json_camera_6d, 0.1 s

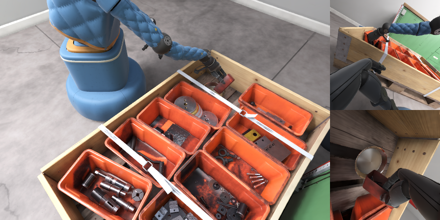R 355 -171 1134, 64 77 5, 27 -29 92, 0, tips 17 40 123, 24 54 124, 6 52 124, -13 51 121. L -86 -382 1223, -42 90 -12, -90 -41 13, 96, tips 17 13 122, 29 -106 123, 6 -107 125, -18 -107 121. Camera 965, 0 -60 -80
{"right": {"position": [0.355, -0.171, 1.134], "rotation": [-0.719, 0.572, 0.395, 0.271, -0.292, 0.917], "gripper": 0.000, "thumb": [0.017, 0.040, 0.123], "index": [0.024, 0.054, 0.124], "middle": [0.006, 0.052, 0.124], "ring": [-0.013, 0.051, 0.121]}, "left": {"position": [-0.086, -0.382, 1.223], "rotation": [-0.069, -0.168, -0.983, -0.903, -0.408, 0.133], "gripper": 0.096, "thumb": [0.017, 0.013, 0.122], "index": [0.029, -0.106, 0.123], "middle": [0.006, -0.107, 0.125], "ring": [-0.018, -0.107, 0.121]}}

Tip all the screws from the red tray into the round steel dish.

{"right": {"position": [0.360, -0.178, 1.140], "rotation": [-0.678, 0.674, 0.293, 0.162, -0.251, 0.954], "gripper": 0.000, "thumb": [0.019, 0.063, 0.113], "index": [0.023, 0.038, 0.116], "middle": [0.006, 0.041, 0.118], "ring": [-0.013, 0.049, 0.120]}, "left": {"position": [-0.086, -0.382, 1.223], "rotation": [-0.069, -0.167, -0.984, -0.903, -0.408, 0.133], "gripper": 0.096, "thumb": [0.017, 0.013, 0.122], "index": [0.029, -0.106, 0.124], "middle": [0.006, -0.107, 0.125], "ring": [-0.018, -0.107, 0.121]}}
